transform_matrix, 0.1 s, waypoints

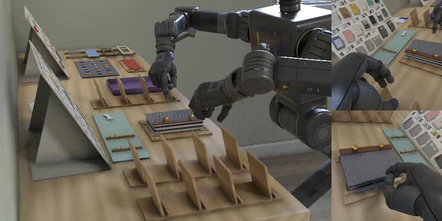R 378 -132 68, -22 22 -95, 69 72 1, 0, tips 32 78 94, 29 110 121, 5 40 64, -10 37 59, -22 38 55. L 402 267 131, -19 -45 -87, -77 62 -16, 26, tips 15 -26 124, 24 -67 125, 6 -67 125, -10 -40 66, -21 -39 60. Base. Camera 825 1295 531, -27 -90 -33, -96 29 0
right matrix: -0.685 0.694 -0.222 0.378 0.657 0.720 0.222 -0.132 0.314 0.006 -0.949 0.068; gripper: 0.000; thumb: 0.032 0.078 0.094; index: 0.029 0.110 0.121; middle: 0.005 0.040 0.064; ring: -0.010 0.037 0.059; little: -0.022 0.038 0.055
left matrix: -0.615 -0.766 -0.189 0.402 -0.637 0.623 -0.454 0.267 0.466 -0.159 -0.871 0.131; gripper: 0.026; thumb: 0.015 -0.026 0.124; index: 0.024 -0.067 0.125; middle: 0.006 -0.067 0.125; ring: -0.010 -0.040 0.066; little: -0.021 -0.039 0.060
base: 0.000 0.000 0.000

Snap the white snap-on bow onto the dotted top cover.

right matrix: -0.685 0.694 -0.221 0.379 0.658 0.720 0.221 -0.132 0.313 0.006 -0.950 0.068; gripper: 0.022; thumb: 0.025 0.028 0.125; index: 0.020 0.107 0.124; middle: 0.006 0.041 0.069; ring: -0.010 0.038 0.061
left matrix: -0.615 -0.766 -0.186 0.401 -0.638 0.622 -0.454 0.268 0.463 -0.161 -0.871 0.132; little: -0.021 -0.039 0.059
